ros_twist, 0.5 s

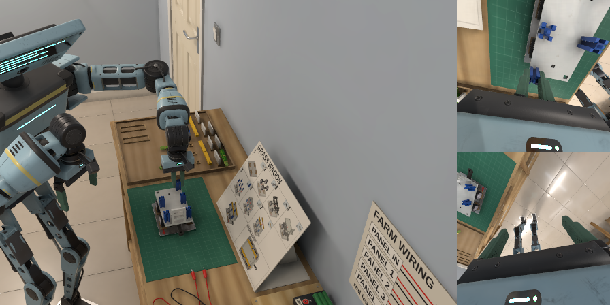R 458 -195 330, 0 0 -100, 0 -100 0, 110. L 530 215 92, 0 0 -100, -73 -69 0, 17. Base. Camera 1216 -944 1220, -32 74 -59, 91 42 5

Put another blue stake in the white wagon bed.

right_twist: {linear: {x: 0.000, y: 0.000, z: 0.000}, angular: {x: 0.00, y: 0.00, z: 0.00}}
right_gripper: {position: 0.110}
left_twist: {linear: {x: 0.000, y: 0.000, z: 0.000}, angular: {x: 0.00, y: 0.00, z: 0.00}}
left_gripper: {position: 0.028}
cmd_vel: {linear: {x: 0.000, y: 0.000}, angular: {z: 0.000}}
